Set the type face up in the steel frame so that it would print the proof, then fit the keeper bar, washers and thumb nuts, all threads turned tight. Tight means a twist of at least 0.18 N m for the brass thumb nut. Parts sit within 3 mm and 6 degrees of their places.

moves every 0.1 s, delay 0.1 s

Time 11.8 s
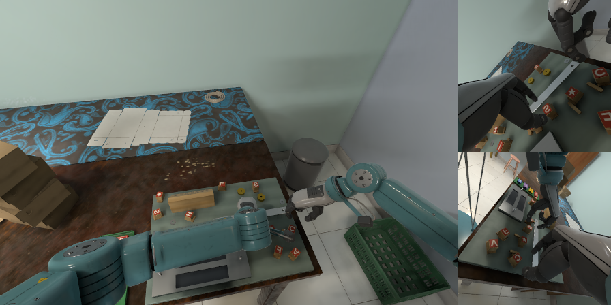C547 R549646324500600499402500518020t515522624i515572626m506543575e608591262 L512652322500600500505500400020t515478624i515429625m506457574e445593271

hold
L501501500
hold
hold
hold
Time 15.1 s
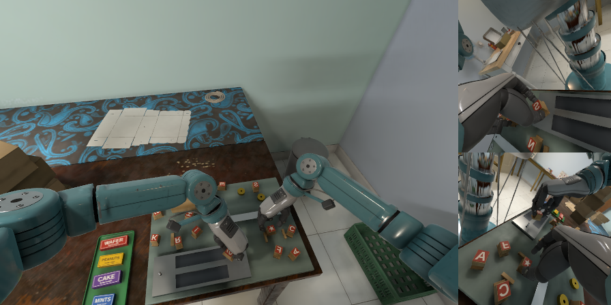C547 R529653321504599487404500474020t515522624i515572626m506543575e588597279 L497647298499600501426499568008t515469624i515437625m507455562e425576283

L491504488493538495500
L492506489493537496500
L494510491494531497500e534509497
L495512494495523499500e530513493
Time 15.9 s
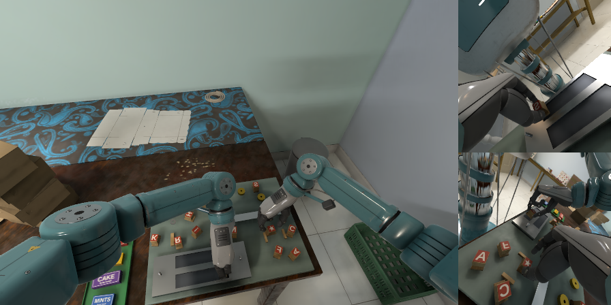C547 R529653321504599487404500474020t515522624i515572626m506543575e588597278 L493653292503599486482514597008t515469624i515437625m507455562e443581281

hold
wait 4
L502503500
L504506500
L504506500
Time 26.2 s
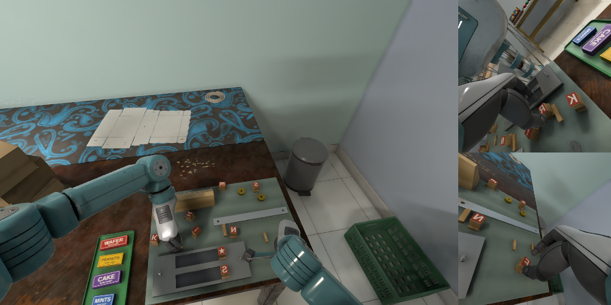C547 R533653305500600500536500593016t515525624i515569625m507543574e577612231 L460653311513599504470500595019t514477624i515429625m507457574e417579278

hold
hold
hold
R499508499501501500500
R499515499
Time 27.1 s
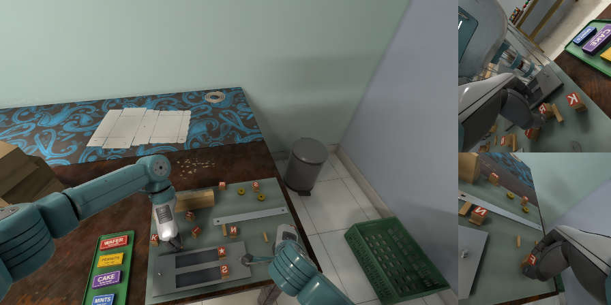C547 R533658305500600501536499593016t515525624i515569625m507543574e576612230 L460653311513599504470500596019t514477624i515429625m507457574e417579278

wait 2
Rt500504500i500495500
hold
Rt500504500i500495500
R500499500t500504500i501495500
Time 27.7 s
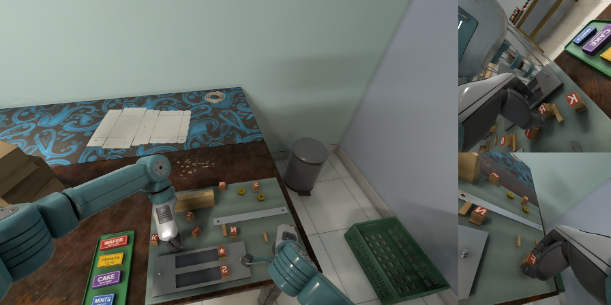C547 R533658305500600501536499593010t515528624i515564625m507543574e576612230 L460653311513599504470500596019t514477624i515429625m507457574e417579278

R500494500t500504500
R498489500500499500500t500501499i500498499
R490483499500497499500t500504499i500494498m500500499
R480479498501494499500t501508498i501491497m500500497
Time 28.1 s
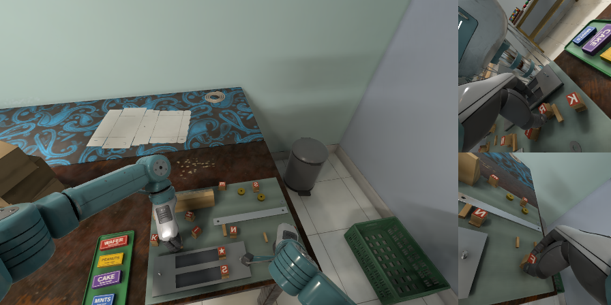C547 R532655305500600501535499594009t515529624i515563626m507543574e575613230 L460653311513599504470500596019t514477624i515429625m507457574e417579278

R467479498503489499500t501510497i502490497e488504510
R456482497504485499500t501511497m500500497e484504513
R448485496504483499500m500500497e484504520
R445489495504482500500m500500497e484503525
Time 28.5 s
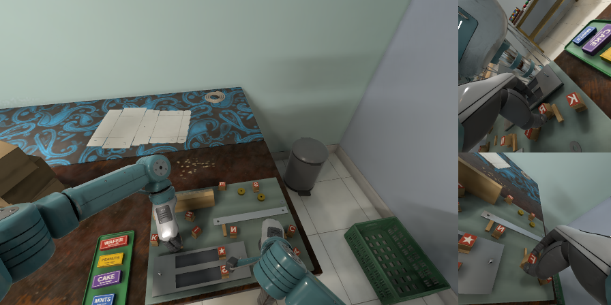C547 R517647304501600505519495598008t515530624i516562625m507544571e569615236 L460653311513599504470500596019t514477624i515429625m507457574e417579278

R444493495504481500500m500500497e481503522
R446497496504482500500e478502516
R452503496504484501500m500500497e480501512
R461510497503487501500
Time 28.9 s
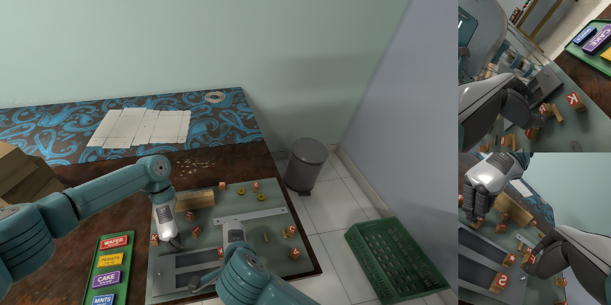C547 R494644302500599511493489599008t515530624i516562625m507544568e561615243 L460653311513599504470500596019t514477624i515429625m507457574e417579278

R476516498502492501500m500500497
R489517499501496501500
R497516499m500501498
R500512500
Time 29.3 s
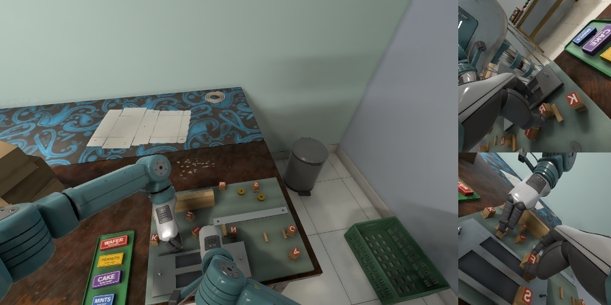C547 R485651302498599514482486597008t515530624i516562625m507544564e558615244 L460653311513599504470500596019t514477624i515429625m507457574e417579278

R501507500
hold
hold
hold
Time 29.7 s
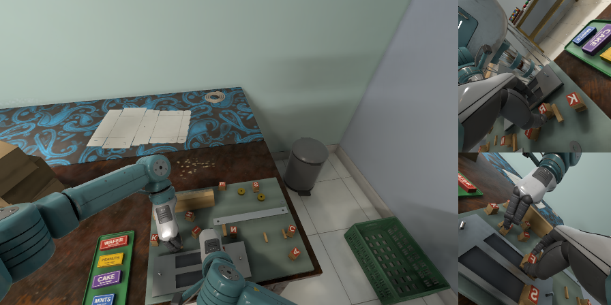C547 R485653302498599514482486597008t515530624i516562625m507545564e559615244 L460653311513599504470500595019t514477624i515429625m507457574e417579278

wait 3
R504502502
R507505503499499500500
R506505502
R502504500
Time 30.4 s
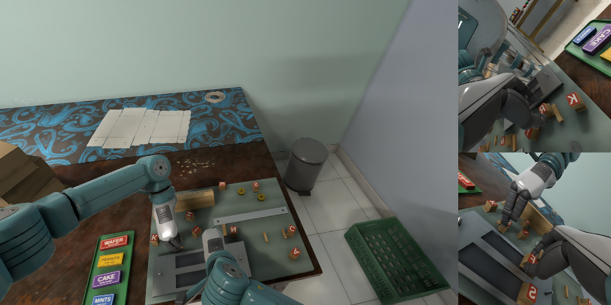C547 R487655302498599513482487597008t515530624i516562625m507545564e561615244 L460653311513599504470500596019t514477624i515429625m507457574e417579278

R501502497
R501501496
R501501498497500500500
R500502501493500499500t502510498m500500499
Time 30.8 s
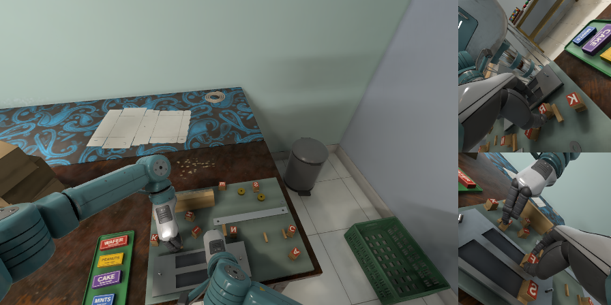C547 R487655301498599510482489598008t516531624i516563625m507545564e561615244 L460653311513599504470500596019t514477624i515429625m507457574e417579278

R500502504490500498500
R501502505490500498500
R501501503
R501500502
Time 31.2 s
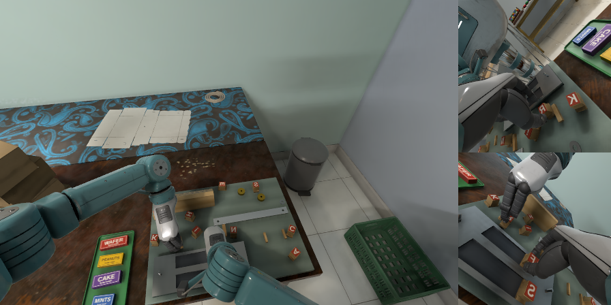C547 R488656303500600500481500598008t517531624i516563625m507545563e559615247 L460653311513599504470500596019t514477624i515429625m507457574e417579278

R500501501
hold
hold
hold
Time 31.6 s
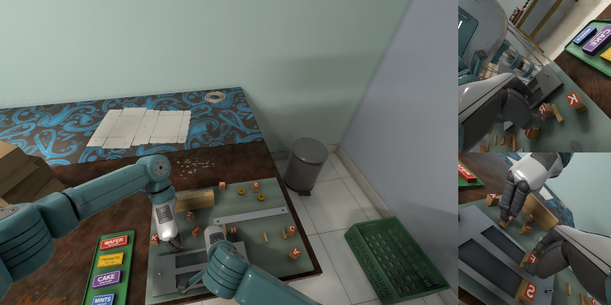C547 R488656303500600500481500598008t516530624i516562625m507545563e559615247 L460653311513599504470500596019t514477624i515429625m507457574e417579278

Rt500505499i500495499 L500508500t501495500i500505500
Rt500501500i500501500 L500514500t500490500i500511500
Rt500499500 L500513500500500499500t500497500i500503500
Rt500498500i500502500 L500508500t501493499i501507499m500500498
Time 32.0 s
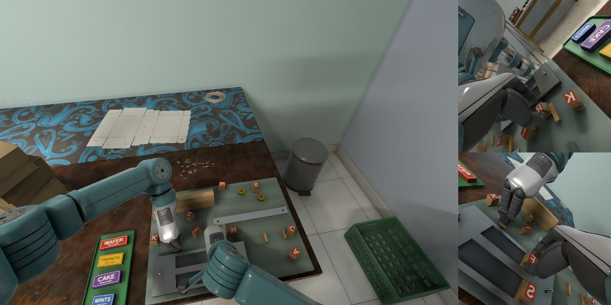C547 R488656303500600500481500598010t516529625i516564625m507545563e559615247 L460657311514599504470500595010t515471624i515435626m507457574e419581278

Rt500498500i500502500 L500504500t501500500i500502500m499500500
R500499500t500497500i500503500 Lt501496499i501506499m500500499
R500492500t500495500i500506500m500499504 Lt501493498i501509497m500500497
R500484501500499500500m500498507e500499506 L500500500500499500500t500491498i501511497
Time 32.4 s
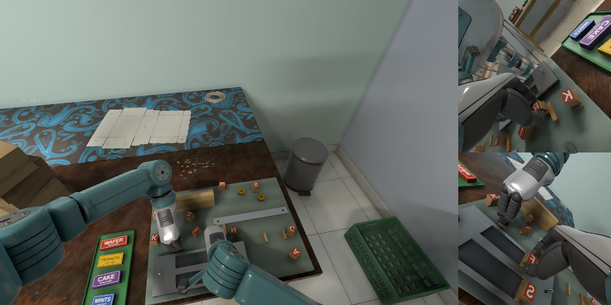C547 R488655303500600500481500598015t516526625i516567625m507544563e558615247 L460658311514599504470500595008t515470624i516437625m506456572e420581278

R500479508500495499500t499497500m499499509 L500495500500497500500m500500497
R501478517500489497500 L501490499500494500500t500490498i501509498m500500497
R502480532501479496500m500501504 L504488498500484500500t501490497m500500497
R502483545502470495500m500500502 L506489497499474499500m500500497e472500489
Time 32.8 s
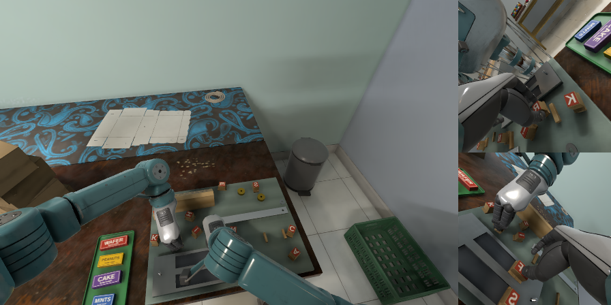C547 R488646310503600501465500594019t515523625i516571625m506543572e560614256 L461655311513599506459500591008t515470624i515438625m507456568e415581276

R502487551503466494500m500500502 L508492496498466499500
R503489552504465494500 L509493495498463499500t501491498m500500497
R503490552505464495500i499500500 L509495494498461498500
R504491552506464496500 L509496495499461498500
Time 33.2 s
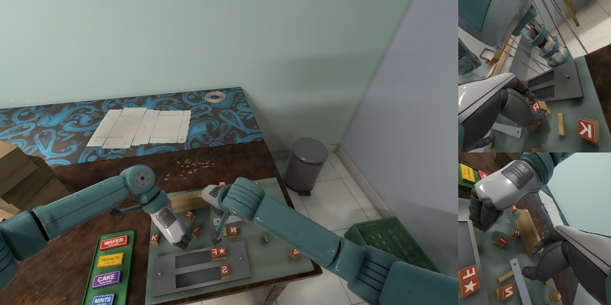C547 R489641332510599510424501565019t515523625i516571625m506543574e567604279 L464652309510599510419503559008t515470624i515438625m507456565e402583268

R504494552506465497500 L509497495499461498500m500499498e473503474
R504498551506466498500 L510497495499461498500
R504507545506469499500 L510498494500461498500
R503517537505474500500 L510498494500461497500
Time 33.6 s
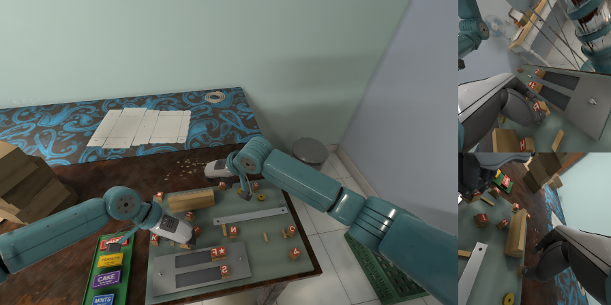C547 R491641354505597523402500521019t515523625i515571625m506543574e567591294 L468651307505599514400505506008t515470624i515438625m507455563e392584257

R502525524504482500500 L510498494500461497500
R501528514503490500500 L510498494500461497500
R501524505 L511498495501460498500
R500516501 L511499496501460499500
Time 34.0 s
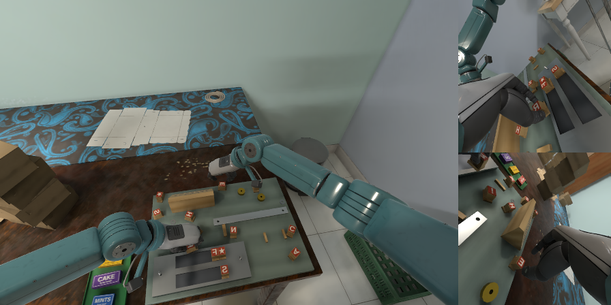C547 R491651361501596527400500504019t515523625i515571625m506543574e559589297 L472650304501599516413508452008t515470624i515438625m507455563e393593245

R500508500 L510499497502460499500
R500503500 L509499497502460499500
L509500496502460499500
R501500500500499500500 L509502496502460500500
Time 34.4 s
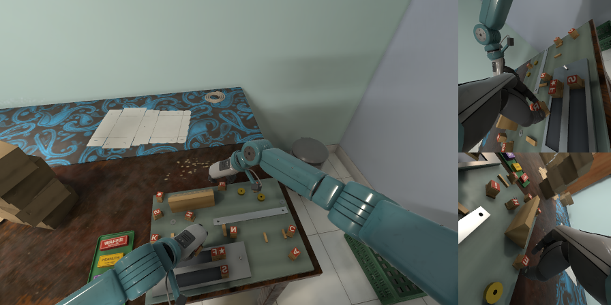C547 R491653361501596527400500504019t515523625i515571625m506543574e558589297 L476649303494599516453512412008t515470624i515438625m507455563e409608231

R501500500 L509503496501460500500
L509504495501462501500
L508505496501468501500
L507507497501476501500
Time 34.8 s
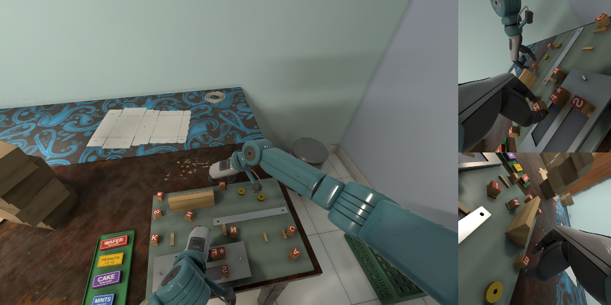C547 R491653361500596527400500503019t515523625i515571625m506543574e558589297 L479650301487598513504514401008t515470624i515438625m507455563e432615222

L504507498500485501500
L502506499500493501500
L501503500500497501500
hold
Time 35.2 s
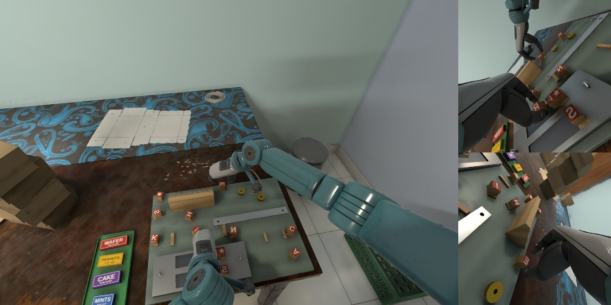C547 R491653361500596527400500503019t515523625i515571625m506543574e558589297 L480653301484598511519514403008t515470624i515438625m507455563e439616221

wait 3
L500500500
hold
hold
L503503501500501500500
L505506502
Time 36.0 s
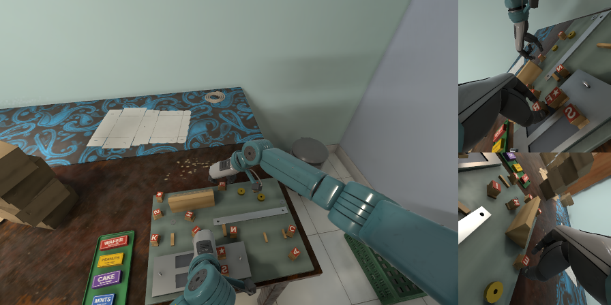C547 R491653361500596527400500503019t515523625i515571625m506543574e558589297 L481653301484598511518514403008t515470624i515438625m507455563e439616221

L505506502
L503505501
L501502498
L500501496499500500500
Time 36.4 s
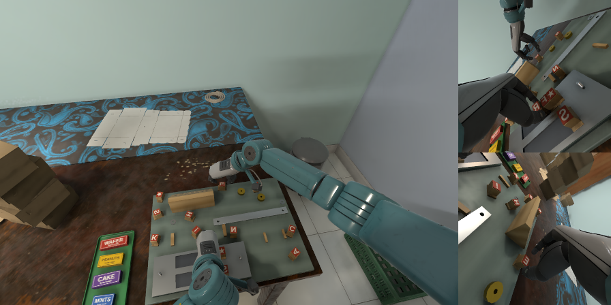C547 R491653361500596527400500503019t515523625i515571625m506543574e558589297 L482655301484598511518514403008t515470624i515438625m507455563e440615222

L500501498496500500500
L500502501492500499500
L501502503491500498500
L501502504491500498500
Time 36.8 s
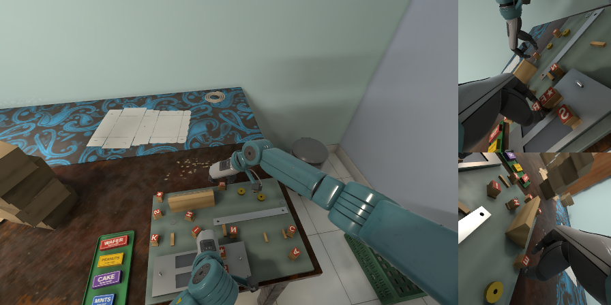C547 R491653361500596527400500503019t515523625i515571625m506543574e558589297 L482656301485599503518505402008t515469624i515437626m507455563e442615224

L501502503494500499500
L501501502
hold
L501501501
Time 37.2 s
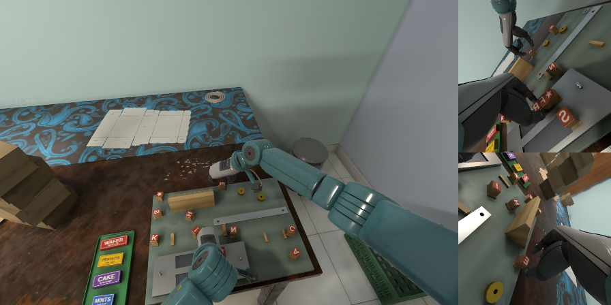C547 R491653361500596527400500503019t515523625i515571625m506543574e558589297 L483656302486599497518500402008t515469624i515437626m507455563e443615226

hold
hold
hold
R499507500500500499500t500506500i500494500 Lt500496499i501505499
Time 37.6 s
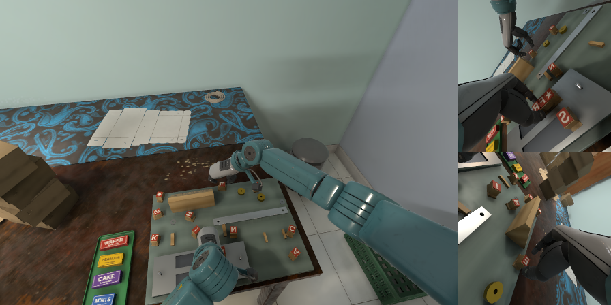C547 R491653361500596527400500503019t515523625i515571625m506543574e558589297 L483656302486599498518500402008t515470624i515437625m507455563e443615226

R499513500i501489500 Lt500499500i500500501
R499513500t500506500i500494500 Lt500501500i500499500
R499508500t500505500i500494500 L500501500t500501500i500498500
Rt500500499i500499500 Lt501502500i500498499
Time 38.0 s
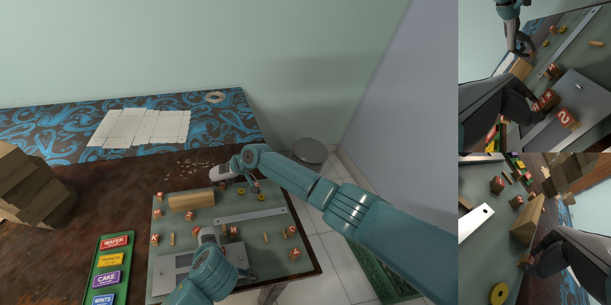C547 R491658361501596527400500503010t515529625i515564626m506543574e555590296 L483656302486599498518500402011t514471624i515436626m507455563e443615226

R500501500t500503499i501495499 L499499500t501503500i500497500
Rt500507498i501491497m500500497 L499493500t501507500i500493500m500500502
R500499500t501511497i502489496 L498486501500501500500t500505500i500494500m500501507e496500504
R500493500i501490497m500500497 L492479506500507498500m500502508
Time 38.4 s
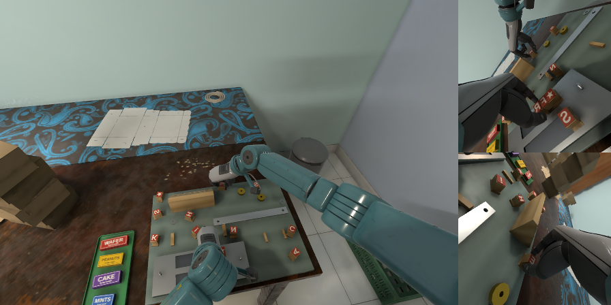C547 R491658361501596527400500503008t515529624i516561625m506543572e555590296 L483653302486599498517500402019t515477624i515430626m507456566e443615226

R500484500500501500500t501511497m500500497 L483476513500514497500m500501507
R499468497500503500500m500500497 L470477522500522495500m499500505e452494518
R497457492500505500500m500500497 L462481528499529493500e435487523
R495456483500510501500m500500497 L457485531498533492500e431479525
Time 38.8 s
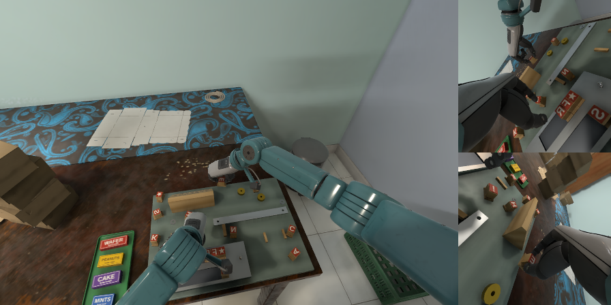C547 R490646360502596527400500507008t515530624i515562625m506543569e562589297 L472644310493600500487499401020t515478624i515428626m506457573e424613233

R492463473500516502500 L455488532497535492500
R490477464500522502500i502490497m500500497 L454489533497535492500i500501500
R487491458501527503500 L454489534496534492500
R486502453501530503500m500500497 L455491535495533493500
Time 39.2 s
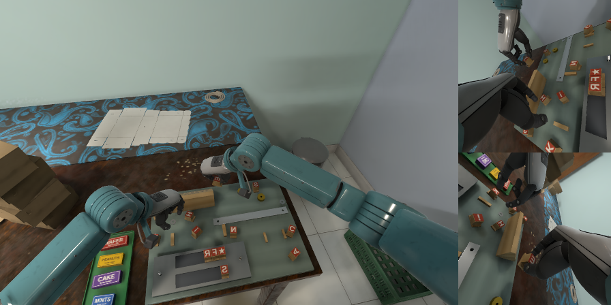C547 R486636343509596527409497541008t515530624i516562625m506544565e568595290 L451639325503600495436499423020t515478624i515428626m506457574e401599245

R485508451502532503500 L458494533495531494500
R486511450502533503500 L469499525496524495500
R485512450503533503500m500501499 L481504515497516496500
R485512450503533502500 L491506507499509499500
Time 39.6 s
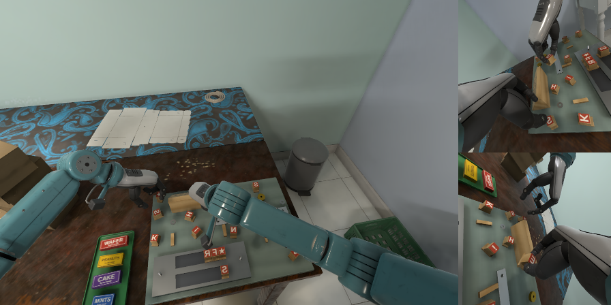C547 R481639324515596524434492574008t515530624i516562625m506544563e558608272 L440639334508599489416500445020t515478624i515428626m506457574e399589259

R485513450503532501500 L496505502500504500500
R486516451503531500500e463507464
R487518456503528500500e468500481 L500502500
R491518471503519500500e479498496
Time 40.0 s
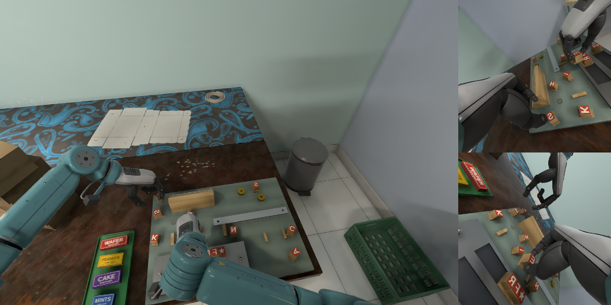C547 R476646304523595519472488595008t515530624i516562625m506545563e543612257 L439640335507599489414500448020t515478624i515428626m506457574e400589261

R496517485502510500500e490498503
R499515494500504500500e497498506
R499511498e500498506
R500507500e501499504
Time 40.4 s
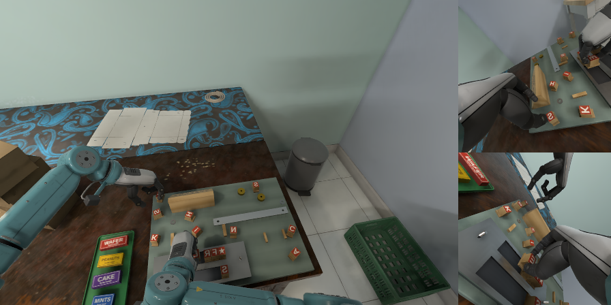C547 R474652300525595518482486597008t515530624i516562625m506545563e540611258 L439640335507599489414500448020t515478624i515428626m506457574e400589261

L500500500
hold
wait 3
Rt502509498
hold
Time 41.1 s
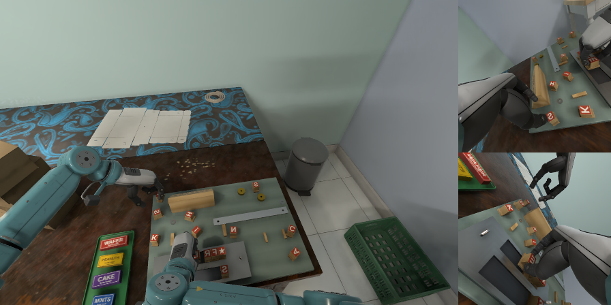C547 R475653300525595518481487597008t516530624i516562625m506545563e540611259 L439640335507599488414500448020t515478624i515428626m506457574e400589261

hold
R504503501
R507505502501501501500e508500506
R506506502e507499509
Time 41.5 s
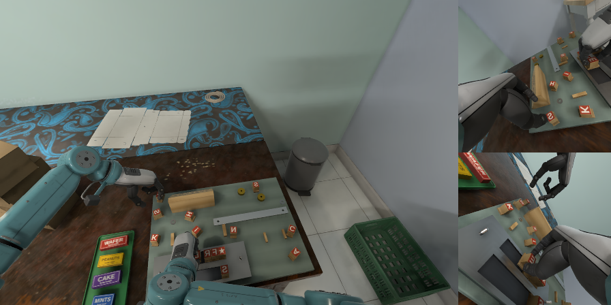C547 R476654300525595518482486597009t516529624i516562625m506545563e542611260 L439640335507599488414500448020t515478624i515428626m506457574e400589261

R503504501e503498508
R501503498e501498506
R500501496499500500500e501498506
R500500499496500499500e499498507
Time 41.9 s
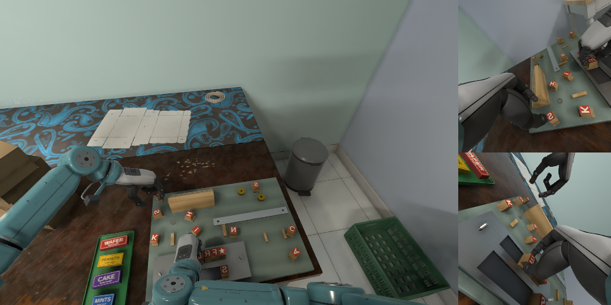C547 R477655300524595518482487597008t516530624i516562625m506545563e543611263 L439640335507599488414500448020t515478624i515428626m506457574e400589261

R501501502492500498500e498497509
R501502504490500498500e498495511
R501502504491500499500e499495512
R501501503494500499500
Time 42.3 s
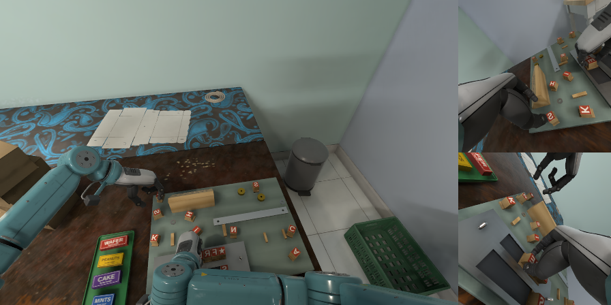C547 R477656301527596506482499598008t516530624i516562625m506545563e542609267 L439640335507599488414500448020t515478624i515428626m506457574e400589261

R501500502
R500500501
R500501501
hold
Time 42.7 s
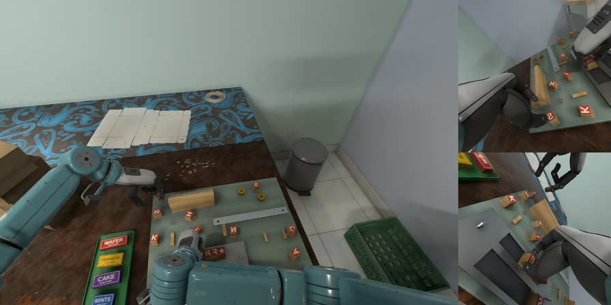C547 R478656301527596505482500598008t516529624i516561625m506545563e542609268 L439640335507599488414500448020t515478624i515428626m506457574e400589261

hold
Rt500507498i500492498 L500498500500497500500i500501500
Rt500503499i500497499 L500496500500493500500t500496499i500505499
Rt500499500i500501500 L500498500501484501500t500499500i500502500
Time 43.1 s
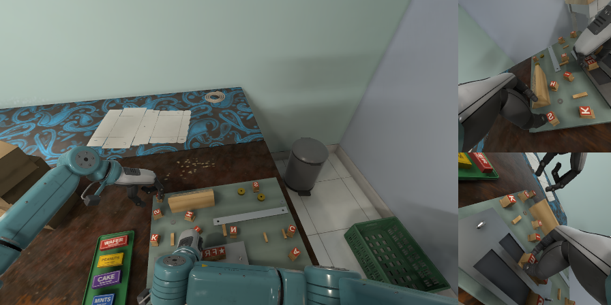C547 R478656301527596505482500598010t516528624i515562625m506545563e542609268 L439639335508599489419500442017t515476624i515431625m506457574e400589260

Ri500502500 L499501499502474502500t500497499i500504499
Rt500499500i500502500 L499505498502467503500t500501500i500499500
R500499499t500498500i500503500 L500508499502464503500e501517474
R500495500t500494500i500506500m500500502 L501510499502463502500t500501501e510520477
